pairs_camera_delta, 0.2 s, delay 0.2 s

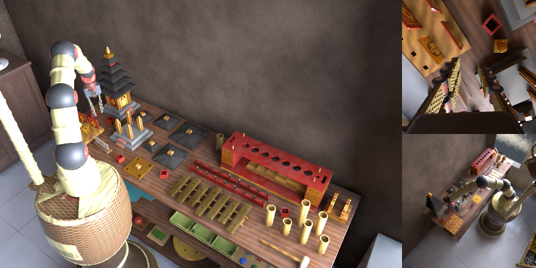R -618 -141 2031, 2 75 67, 89 -32 33, 33. Base. Camera 1422, -2 -74 -67

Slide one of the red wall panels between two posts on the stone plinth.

position x=-33 y=-2 z=+20 rotation rx=-0.2 ry=-13.0 rz=-11.2 | base forward=+0 left=+0 turn_left=+0.0
